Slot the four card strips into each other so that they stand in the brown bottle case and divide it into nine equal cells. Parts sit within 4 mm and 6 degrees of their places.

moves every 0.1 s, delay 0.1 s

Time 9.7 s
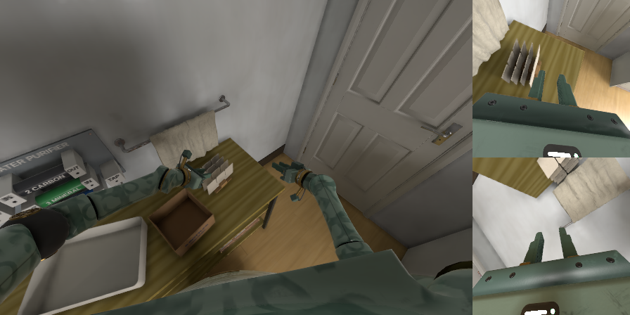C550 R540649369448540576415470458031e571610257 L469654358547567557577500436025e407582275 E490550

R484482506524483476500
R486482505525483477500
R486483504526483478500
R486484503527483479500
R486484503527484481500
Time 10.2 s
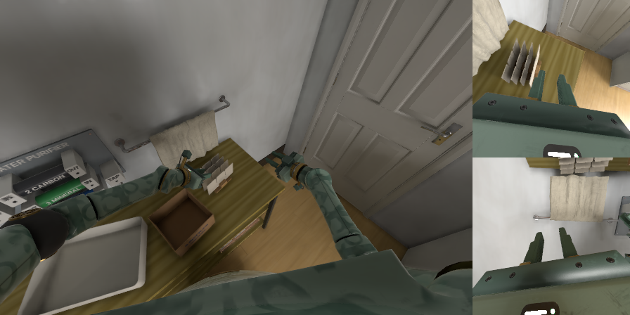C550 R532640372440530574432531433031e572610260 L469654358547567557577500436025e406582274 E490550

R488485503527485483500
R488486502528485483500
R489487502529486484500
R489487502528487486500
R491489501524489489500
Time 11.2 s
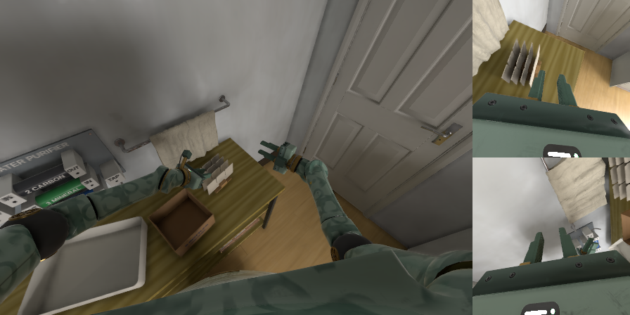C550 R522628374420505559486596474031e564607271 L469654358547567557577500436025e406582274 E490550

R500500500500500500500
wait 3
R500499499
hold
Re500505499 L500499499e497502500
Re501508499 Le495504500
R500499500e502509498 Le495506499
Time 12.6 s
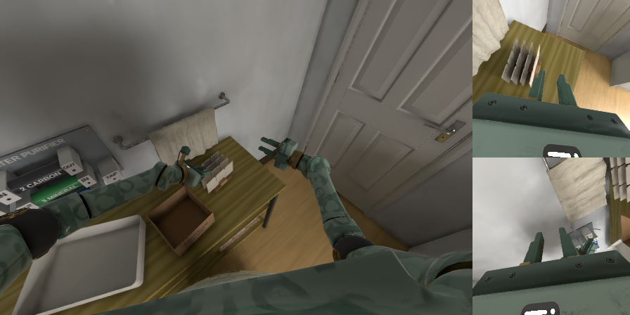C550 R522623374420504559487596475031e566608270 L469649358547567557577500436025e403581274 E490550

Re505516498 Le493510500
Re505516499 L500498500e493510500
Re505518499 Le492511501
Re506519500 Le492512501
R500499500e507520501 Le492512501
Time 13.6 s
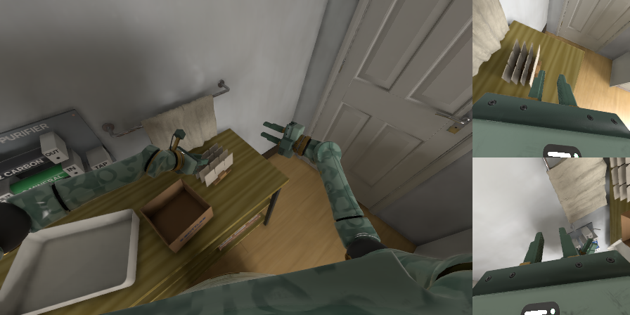C550 R522603373420505559487596475031e572607268 L468629357547567557577500436025e395573274 E490550

Re507518504 Le494511503
R500499500e507518505 Le494512503
Re507518506 Le494511503
Re507518506 Le494511503
Re507518506 Le494511503
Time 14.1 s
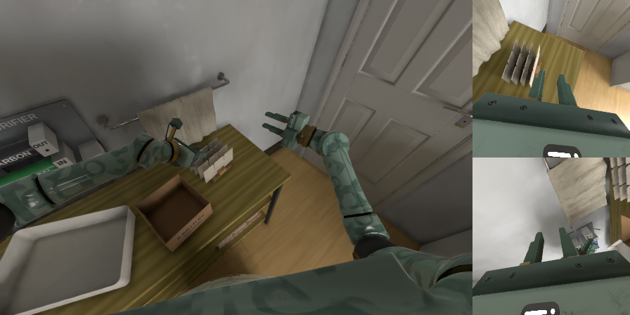C550 R522592372420505559487596475031e576606269 L469618356547567557577500436025e392568274 E490550

Re507517507 Le494512503
Re506517507 Le495511503
Re506517508 Le495511504
Re506517509 Le495511504
Re506517509 L500500499e495512504
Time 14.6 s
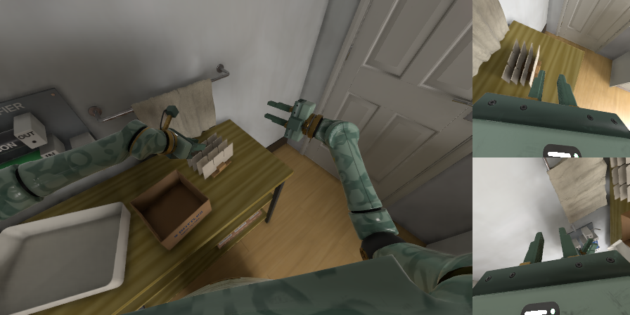C550 R523580370420504560487596475031e580604271 L469606354547567557577500436025e390563275 E490550

Re506516509 Le495511504
Re506515510 Le496510505
R500499499500499500500e506515510 Le496511505
Re505515511 Le496511505
R500499500e505515511 Le496511505
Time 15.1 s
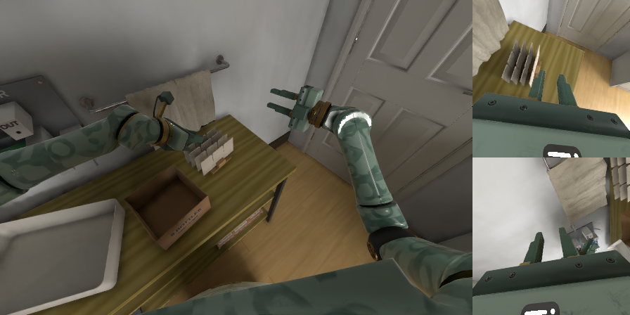C550 R523569368420505559487596475031e584601274 L469595352547567557577500436025e388558275 E490550

Re505515511 Le496511505
Re505513510 Le497509505
Re504511508 Le498508504
Re503509506 L501500499e498507503
R500501499e502508505 Le498506503
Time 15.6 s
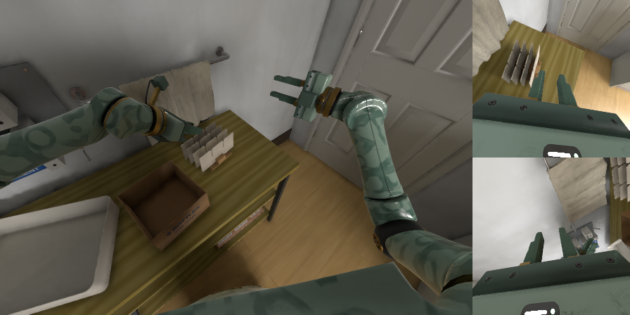C550 R524559366419505559487596475031e587598277 L470585350547567557577500436025e386553274 E490550

Re502507505 Le499505502
hold
Re502504504 Le499504502
hold
R500501500
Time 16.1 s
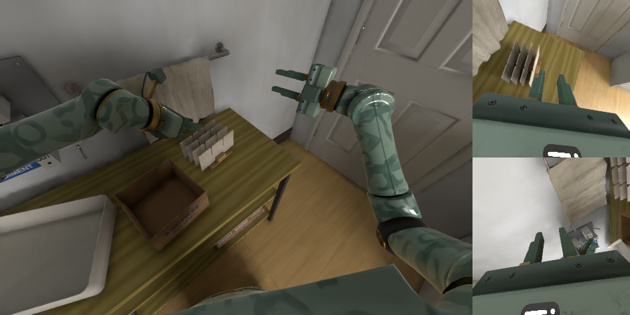C550 R524554364419505559487596475031e588596278 L470580348547567557577500436025e386550275 E490550

L500499500500500499500
hold
hold
L500501500
hold
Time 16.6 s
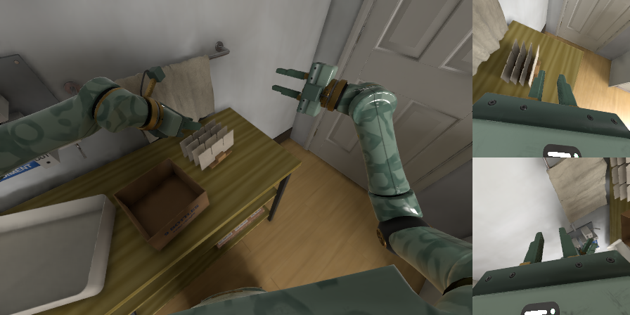C550 R524554364419505559487596475031e588596278 L470580348548567557577500436025e386550274 E490550

hold
R500502500e506501501 L500502500e500504501
R500507500e516501502 L500507500e500512502
R500514501e521504502 L500514500e500521503
R500519501e522507501 L501520500e500527503
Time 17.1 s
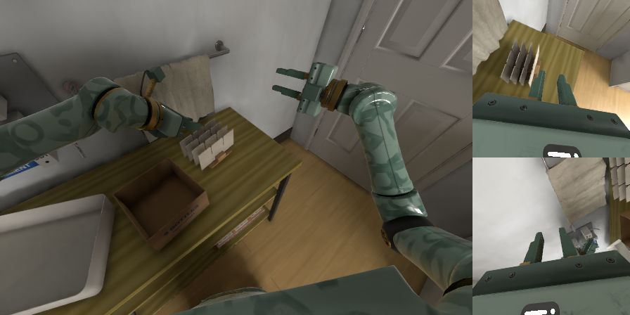C550 R524554364420505559487596475031e592595278 L470580348548567557577500436025e386551274 E490550

R500524500e520510500 L500525500e500531503
R500527499e518512499 L500528500499500500500e500532503
R500525500e514513501 L500525500e499529503
R500521500e512513502 L500521500e499526504
R500519500500500500500e511513503 L500520500e498525504
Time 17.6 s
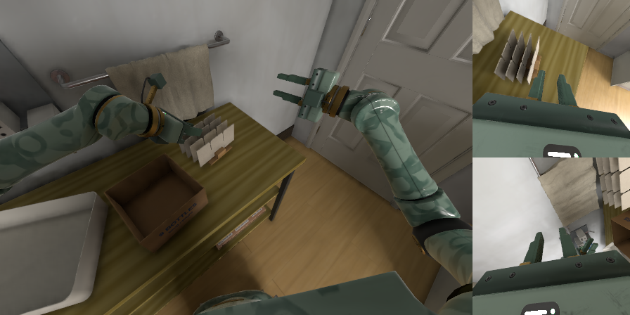C550 R525556360419505559487596475031e602589274 L471582344548567556577499436025e386556272 E490550

R500520499e511513503 L500521499e498526504
R500521500e510514503 L500521499e498526504
R500521500e510514503 L500521500e498526504
R500521499e510513503 L500521500e498526505
R500522499e511513503 L500521499e498527505
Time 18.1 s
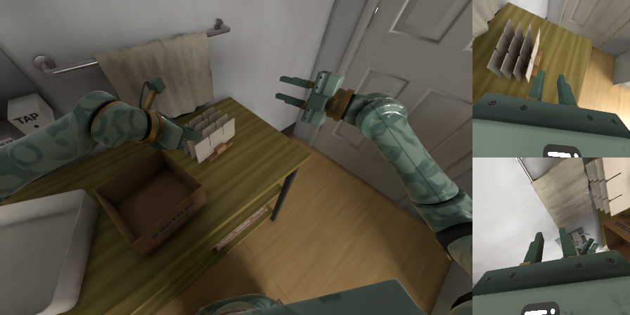C550 R525556356419505559487596474031e609585271 L472582340548567556577499436025e386558269 E490550

R499522499e511512503 L500522500e498528505
R500520500e511511504 L500521500e498526505
R500520499e512509504 L500520499e498527505
R500519499e513507504 L500519499e498527505
R500516499e513504505 L501517499e499526506
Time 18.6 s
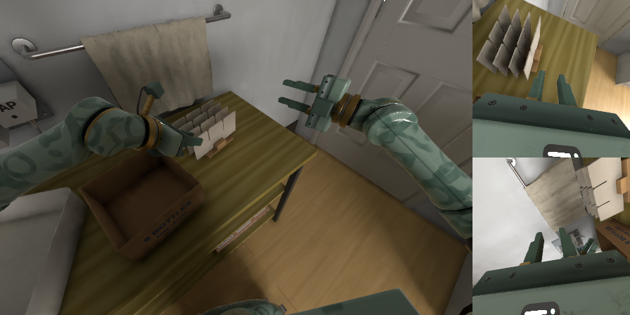C550 R526555350420505559487596474031e616579267 L473581334548567557577499436025e386560267 E490550

R500510498501500500500e513500506 L501511499501500500500e499521507
Re511493504 Le499512504
R500499498
L500498499
hold
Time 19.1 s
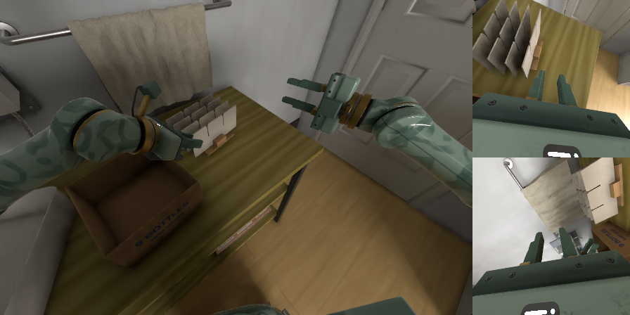C550 R527552346420504559487596475031e622570266 L474578330548567557577500436025e386561265 E490550

hold
hold
E508488
E523465
E539441
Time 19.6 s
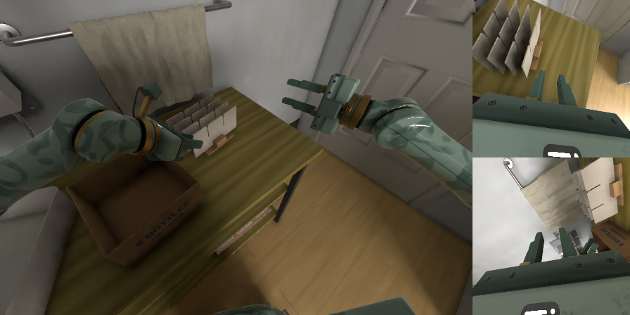C549 R528552346420504560487596475031e622571265 L474578330548567557577499436025e386561266 E490550

E544432
E535446
hold
hold
hold
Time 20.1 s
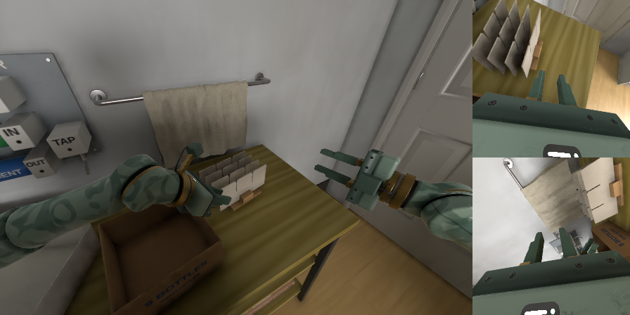C534 R548559335432504573482596478031e626577238 L493585329558567547564499423025e395568282 E501534

hold
hold
hold
R499500501 L498497505502500498500
R498500503 L496495512505499496500
R496500506 L492493522508497493500
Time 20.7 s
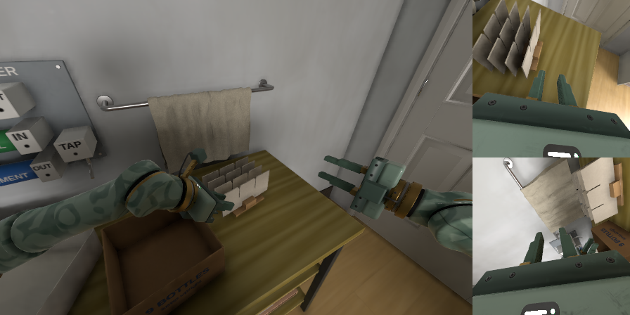C533 R549559334433504574482596478031e626577237 L493585330559566547563500422025e395568282 E501533

R495499509 L490490530511496490500
R493499511 L488487536513496487500
R493499512 L489487538513496486500
R492500514499499499500 L491489538510498487500
R491500516 L495492535506501488500
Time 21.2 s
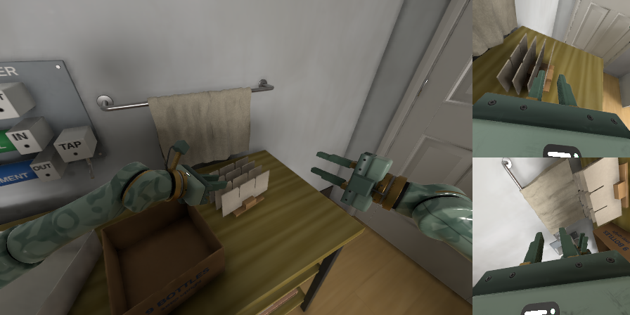C533 R546559339433504574482596478031e623581243 L489579346566543562568501426025e393575277 E501533

R491500517 L501497529500505491500
R491500517 L507502522495508496500
R492499517500501501500 L511505517491509501500
R493499517 L514508513489509505500
R492500517 L513510512489508508500
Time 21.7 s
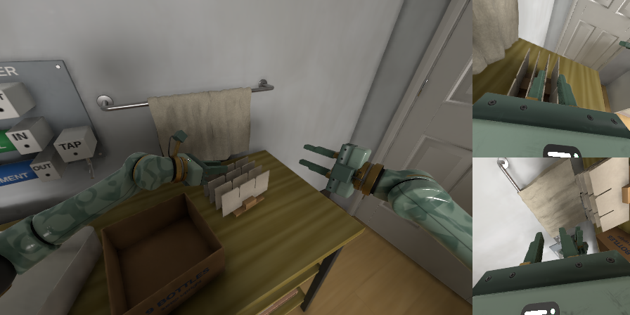C533 R542559349432505573483596477031e617583253 L490579361576537554560492421025e398573282 E501533

R492500517 L511510513490506511500
R491500516 L507508517493502513500
R492500515 L504506522496498515500
R493500513501500500500 L500505522499495514500
R494500511 L498502520501494512500
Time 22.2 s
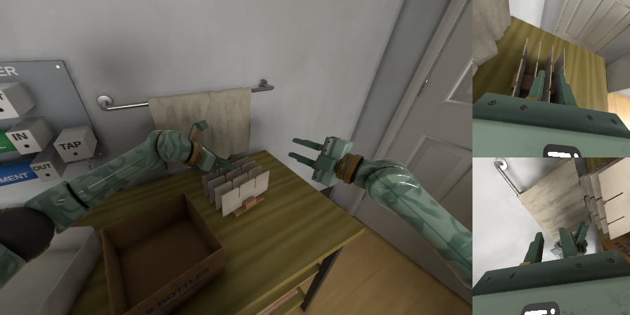C533 R537559358432505574483596477031e610584261 L495584370569559541556491418025e410562293 E501533

R496500507 L498501515501495508500
R497499504 L499500509501497505500
L499500504
hold
hold
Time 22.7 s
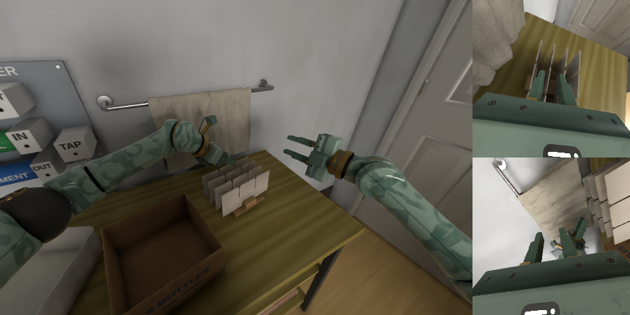C533 R535559362432505574482596478031e607584264 L495585377558567546562500422025e417556297 E501533

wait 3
R500499499 L500499499
hold
hold
R500499499 L502502499
L503506500
L504512502
L505516504501500501500
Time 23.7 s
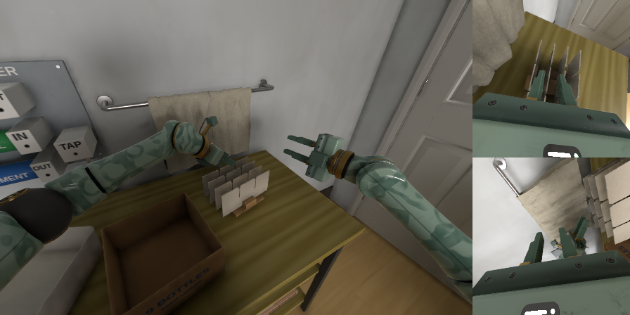C533 R535559362432505574482596478031e607584264 L495586377558567546562500422025e417557297 E501533

L507518505
L507519505
L506519504
L505518504
L505514503
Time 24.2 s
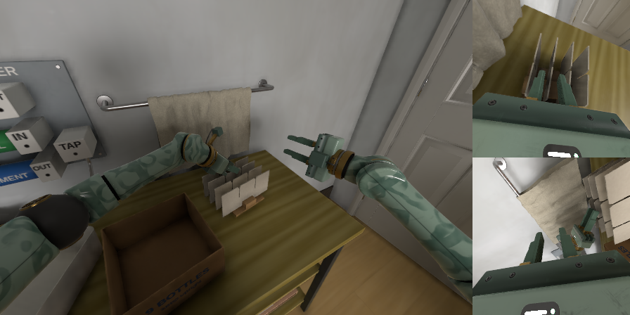C533 R535559362433505574482596478031e607584264 L499596380558568546562501422025e423561297 E501533

L503508502
L501503501
L500500500
hold
L500499499500500500475
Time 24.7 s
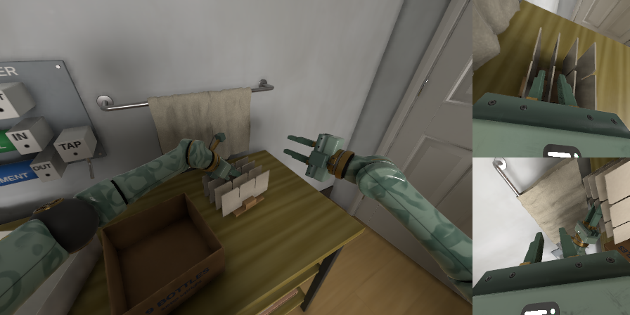C533 R535559362432505574482596478031e607584264 L500601381558567546562501422025e426563297 E501533

hold
hold
hold
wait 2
L500494500
R499499499 L500487499
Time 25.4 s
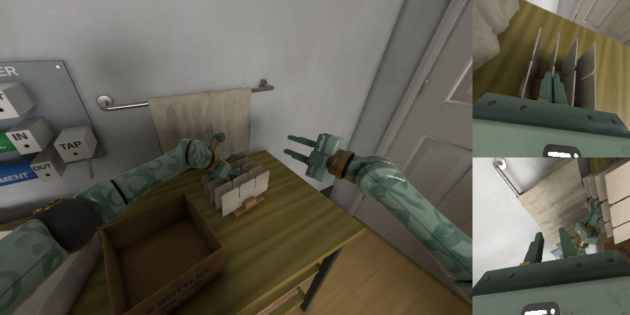C533 R535559362432505574482596478031e607584264 L500601381558567546562501422002e425563297 E501533

R498499499 L500476499
R497499499 L500468499
R497498499 L500460499
R496498499 L501456499
R495498500 L501454498499500499500
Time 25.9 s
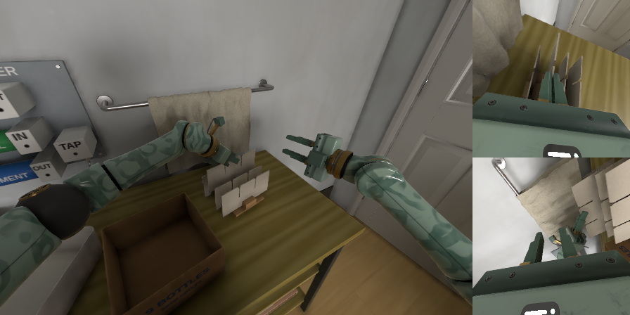C533 R534559362432505574482596478031e607584264 L500585381557567546562501422002e424556298 E501533

R495499500 L500456498499499498500
R496499500 L499461497498497496500
R496498499 L499468496496496494500
R495498499 L499478495494494491500
R495498500 L499486494493492489500
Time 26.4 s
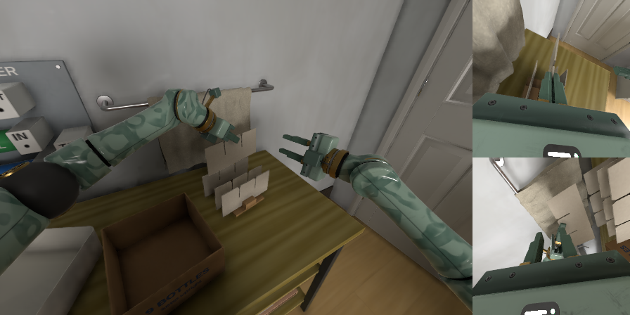C533 R531558362432505574483596478031e605585266 L500565380560566546566493425002e423546300 E501533

R495498500 L498492493492491487500
R495498500 L498493493491491486500
R495498499 L498495492491491487500
R496499499 L498495492491491487500
R496499499 L498495493491491487500
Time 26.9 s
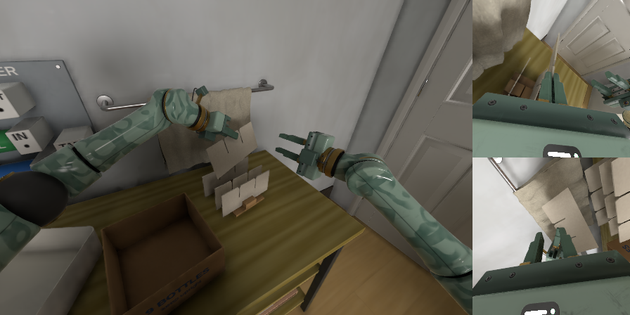C533 R529558362432504574482596478031e603586267 L499561376566558547572465440002e417549298 E501533

R495498500 L498495494492491487500
R495498500 L498495494492490487500
R495499499e493505502 L498495493491490487500
R495499499e493505501 L498495493491491487500
R495498500 L497494493491491486500
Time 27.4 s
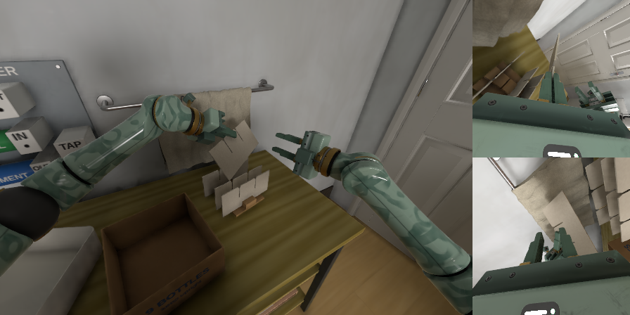C533 R526557362432504574482596478031e601587268 L498559373571550551570440461002e413555296 E501533

R495498500 L497494493492491486500
R496499499 L497495493492491487500
R496499499 L498495494491490487500
R496498500 L498494494491490487500
R496498500 L497495493491491487500
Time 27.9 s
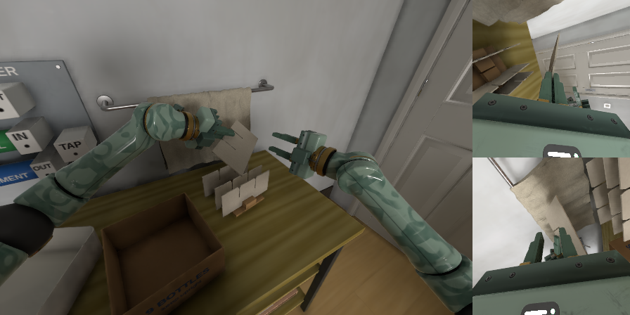C533 R524557362433504574482596478031e599588269 L496556370572540556557419484002e409561293 E501533

R497499499 L497495493492491487500
L497495494492491487500
R500499499 L497495494491490487500
L497495494491491487500
L497495494492491487500
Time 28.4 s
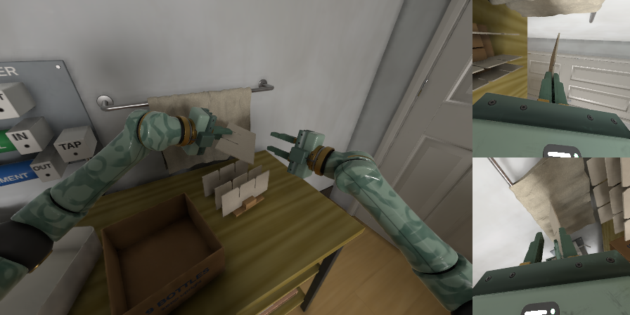C533 R523557362433504574482596478031e598588270 L495553366571533563537407507002e408568290 E501533

L498496494493492489500
L499497495494494491500
L499497497496496494500
L499498498498497497500
hold
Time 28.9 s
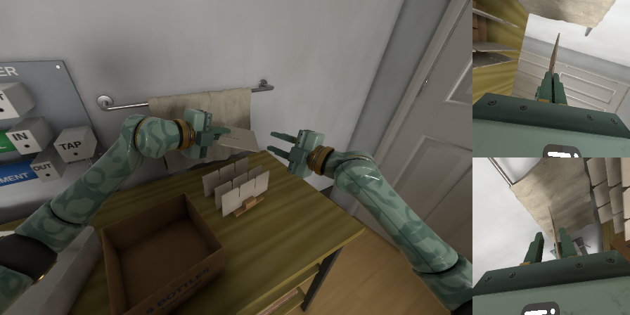C533 R523557362433504574482596478031e598588270 L493552364568528568519404521002e408573288 E501533

L500499499500500499500
hold
L500500499500500500500
hold
hold
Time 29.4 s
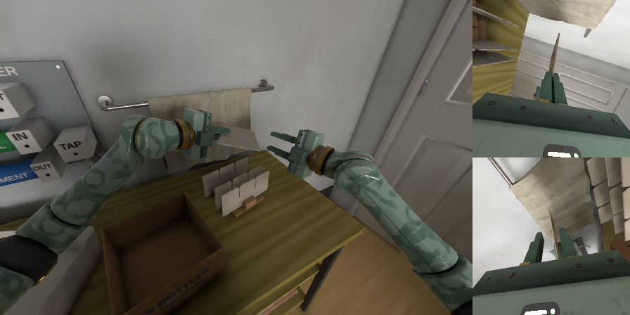C533 R523557362433504574482596478031e598588270 L493552364568528568518404521002e409574287 E501533

R495499500501500500500
R490498500
R484497500
R479496500
R476495501
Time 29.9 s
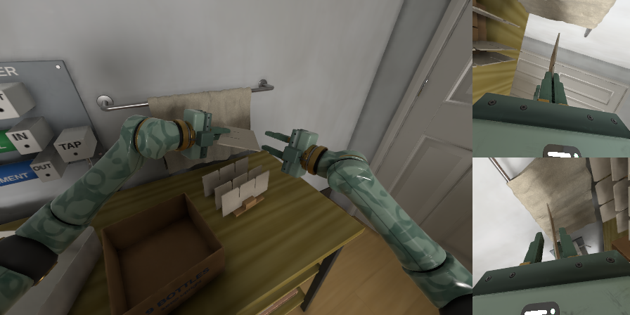C533 R518556363432504574482596479031e594589271 L493552364568528568518404521002e408574288 E501533

R476495501
R482496500
R488497499
R494498499
hold
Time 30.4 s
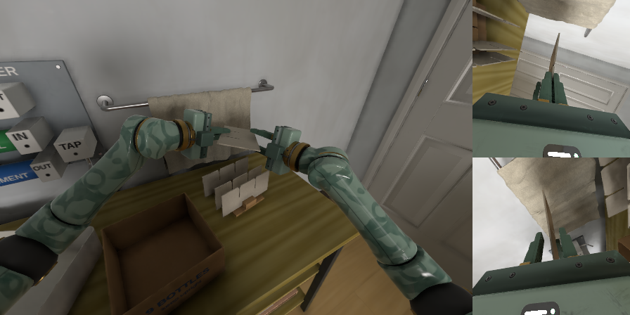C533 R508554363433504574482596479031e586590275 L493552364568528568518404521002e409574287 E501533

hold
R500499499500500500470
hold
hold
hold
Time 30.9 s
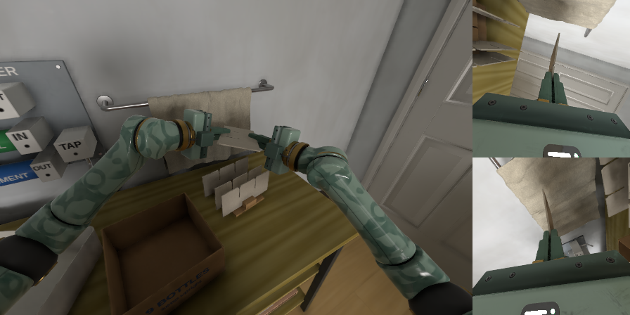C533 R508554363433504574482596479002e585590275 L493552364568528568518404521002e409574287 E501533

hold
hold
L500499500500500500523
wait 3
L497499499
L491498499
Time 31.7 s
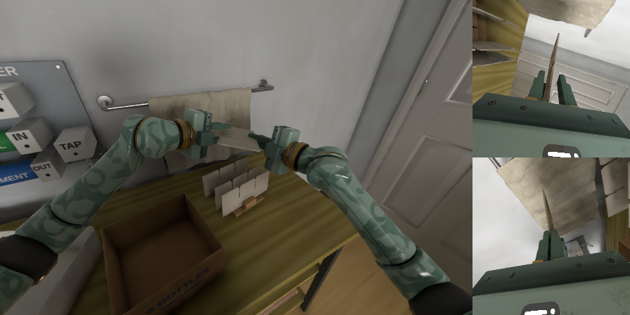C533 R508554363433504574482596479002e585590275 L493552364568528568518404521025e409574288 E501533

L483496500
R500500500 L475495501
R500500500501499498500 L475495501
R500500500502498496500 L480496500
R501500500503497493500 L487499500501501502500
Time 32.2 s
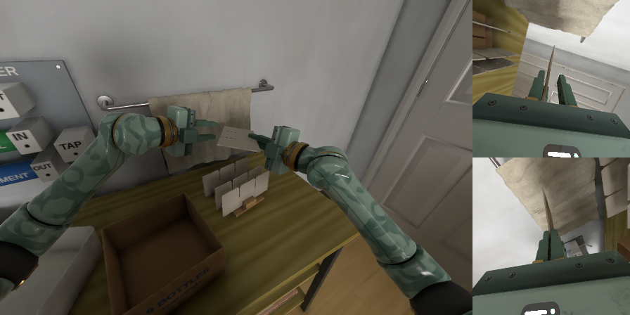C533 R508554363432504573485597480002e586590276 L483550365568528568518404521025e403573285 E501533

R501500501505496490500 L492502501503503504500
R500501501506494487500e511484507 L493506501505505507500
R500502501506493485500 L491509501506506509500
R500501502507493485500 L491511501507507510500
R501501502507494485500 L491512502508508512500
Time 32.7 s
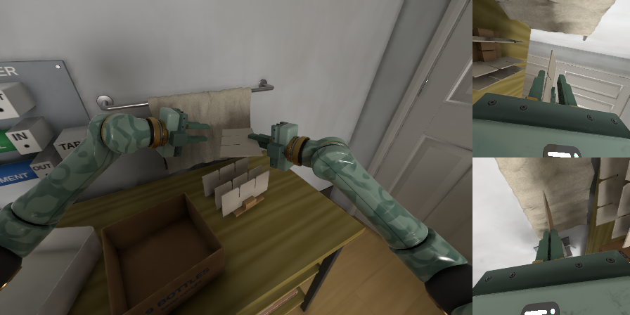C533 R508555364427513567508599489002e591582279 L478553366570531565530405512025e398571283 E501533

R501502502507494484500 L491513502509509512500
R500502501507493484500 L491512501509509512500
R500501501507493485500 L493512500508509512500
R501502502507493485500 L494512499508509513500
R501502502507494484500 L496513498508509513500
